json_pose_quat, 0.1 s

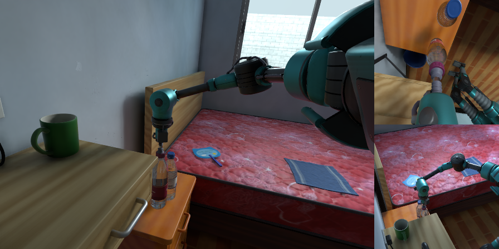R 462 -433 746, 0 0 -100, -87 -49 0, 0. Camera 238 150 1074, 22 -92 -33, -96 -26 9
{"arm": {"position": [0.462, -0.433, 0.746], "rotation": [0.000, -0.863, 0.505, 0.001], "gripper": 0.000}}

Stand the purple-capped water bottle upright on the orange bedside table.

{"arm": {"position": [0.462, -0.432, 0.720], "rotation": [0.000, -0.863, 0.505, 0.000]}}
